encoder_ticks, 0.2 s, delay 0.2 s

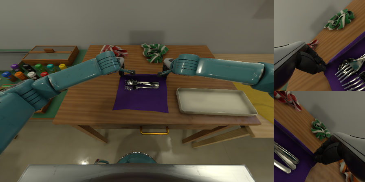R joints 87 42 -92 111 -148 70 -100, 575 -157 876, 15 0 -99, 99 1 15, 0, tips 15 37 126, 21 48 125, 4 47 125. L joints 71 27 -71 105 23 -85 70, 578 85 881, 15 0 -99, -99 -1 -15, 0, tips 14 -36 125, 21 -48 125, 4 -45 124. Torso joints 248. Base. Head 0 55. Camera 165 0 1292, 57 0 -82, 0 -100 0
3040,2530,1001,3310,362,2848,908,0,15,37,126,21,48,125,4,47,125,2855,2356,1242,3246,2309,1084,2841,0,14,-36,125,21,-48,125,4,-45,124,248,0,0,2048,2049,2673

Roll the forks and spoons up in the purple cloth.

3016,2564,991,3406,252,2892,978,0,18,68,113,19,31,117,5,39,121,2832,2380,1224,3339,2222,1046,2888,0,19,-67,112,19,-29,116,5,-40,121,248,0,0,2048,2049,2673
